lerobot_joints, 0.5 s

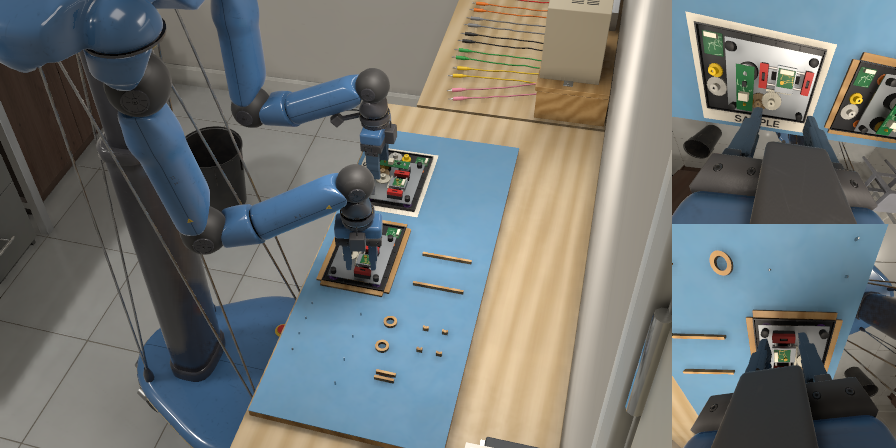R joints -22 2 109 0 -111 100, 415 -79 82, 1 0 -100, -98 -22 -1, 41. L joints -1 -8 125 0 -115 1, 372 212 104, 2 0 -100, 0 -100 0, 60. Torso joints 720. Base. Camera 821 -1246 1400, -26 67 -70, 95 30 -7
{"right_j1.pos": -22.3, "right_j2.pos": 2.2, "right_j3.pos": 109.4, "right_j4.pos": -0.1, "right_j5.pos": -111.2, "right_j6.pos": 99.7, "right_grip.pos": 43, "left_j1.pos": -0.8, "left_j2.pos": -8.1, "left_j3.pos": 124.6, "left_j4.pos": -0.1, "left_j5.pos": -115.0, "left_j6.pos": 0.6, "left_grip.pos": 64, "t1.pos": 719.6, "forward.pos": 0.0, "left.pos": 0.0, "turn_left.pos": 0.0}

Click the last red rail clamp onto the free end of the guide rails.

{"right_j1.pos": -14.0, "right_j2.pos": 0.7, "right_j3.pos": 115.2, "right_j4.pos": 0.0, "right_j5.pos": -114.9, "right_j6.pos": 48.4, "right_grip.pos": 64, "left_j1.pos": -0.8, "left_j2.pos": -8.1, "left_j3.pos": 124.6, "left_j4.pos": -0.1, "left_j5.pos": -115.0, "left_j6.pos": 0.6, "left_grip.pos": 64, "t1.pos": 719.6, "forward.pos": 0.1, "left.pos": -0.1, "turn_left.pos": 0.0}
